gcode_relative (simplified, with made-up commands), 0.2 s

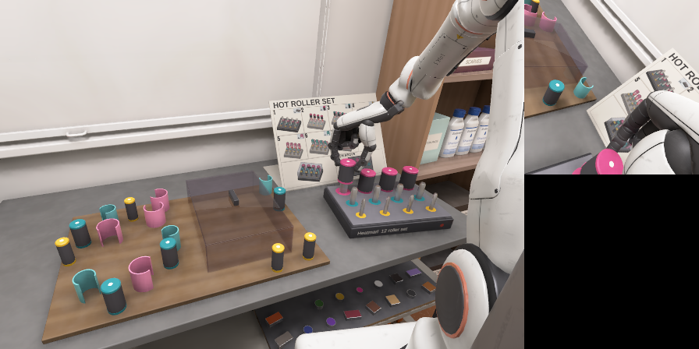R 661 -79 142, 0 0 -100, 71 71 0, 23, tips 22 36 176, 22 96 177, 9 64 89, -14 61 80, -31 60 72. Base. Camera -115 283 540, 87 -12 -47, -13 -99 2

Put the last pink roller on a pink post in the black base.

G91 G1 X-0.1 Y-0.3 Z-18.7 A0.0 B0.0 C0.0 S7.9
